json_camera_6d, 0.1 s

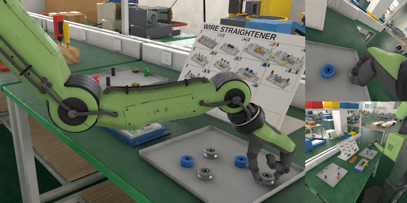R 246 157 723, -1 94 35, 100 -1 5, 14, tips 15 26 124, 15 67 125, 6 44 70, -10 40 62. Base. Camera 423, 1 -94 -35
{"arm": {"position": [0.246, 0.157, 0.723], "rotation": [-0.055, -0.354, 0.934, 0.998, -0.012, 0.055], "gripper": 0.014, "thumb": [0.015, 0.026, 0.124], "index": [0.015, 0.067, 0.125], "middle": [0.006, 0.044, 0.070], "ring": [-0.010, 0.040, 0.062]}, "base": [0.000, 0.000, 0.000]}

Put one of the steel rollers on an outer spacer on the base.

{"arm": {"position": [0.246, 0.157, 0.723], "rotation": [-0.055, -0.353, 0.934, 0.998, -0.013, 0.054], "gripper": 0.000, "thumb": [0.016, 0.043, 0.119], "index": [0.017, 0.051, 0.121], "middle": [0.006, 0.044, 0.067], "ring": [-0.010, 0.040, 0.059]}, "base": [0.000, 0.000, 0.000]}
